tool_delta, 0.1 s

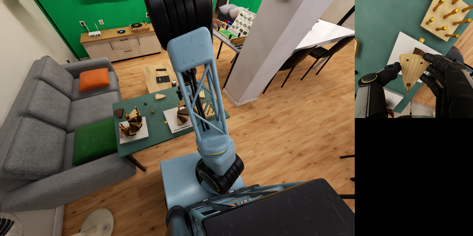R 60 690 626, 0 100 0, 73 0 -69, 60, tips 0 -43 175, 30 31 178, 0 41 179, -30 27 177. Base. Camera 1639, 0 83 56, 100 0 0

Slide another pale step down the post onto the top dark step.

R500500536500499501485t500525493i500489498m500475495r500493498 B500500500
